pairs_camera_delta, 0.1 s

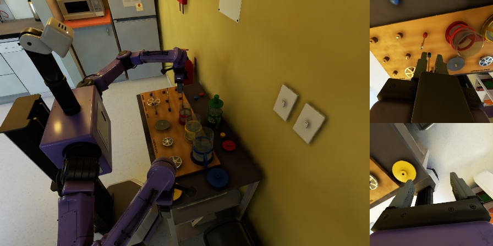R -60 295 702, 3 71 70, -6 70 -71, 81. L -28 -199 1136, 3 71 70, -4 70 -71, 22. Base. Camera 818, -3 -71 -70

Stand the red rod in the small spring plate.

R: position x=+0 y=+0 z=+0 | L: position x=+10 y=-10 z=+25 rotation rx=+0.1 ry=-2.9 rz=-3.4 | base forward=+0 left=+0 turn_left=+0.0
